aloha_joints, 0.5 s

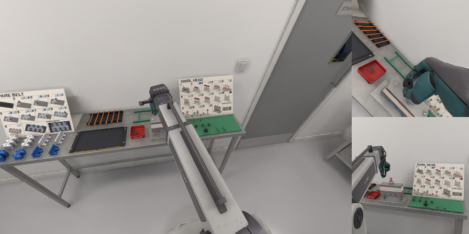R joints -11 102 94 -3 -65 4, 709 142 216, 0 0 -100, 99 13 0, 21, tips 16 29 122, 23 66 123, 6 65 123, -8 29 64, -17 31 57. Torso joints 680. Base. Head -12 43. Camera 35 154 786, 72 -15 -68, -21 -98 0
[-0.199, 1.774, 0.094, -0.046, -1.131, 0.078, 0.23, 0.016, 0.029, 0.122, 0.023, 0.066, 0.123, 0.006, 0.065, 0.123, -0.008, 0.029, 0.064, -0.017, 0.031, 0.057, 0.680, 0.000, 0.000, 0.000, -0.210, 0.750]

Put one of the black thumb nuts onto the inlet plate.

[-0.224, 1.706, 0.099, -0.060, -1.060, 0.108, 0.07, 0.016, 0.043, 0.117, 0.022, 0.058, 0.121, 0.006, 0.057, 0.120, -0.008, 0.029, 0.063, -0.017, 0.031, 0.057, 0.680, 0.000, 0.000, 0.000, -0.209, 0.750]
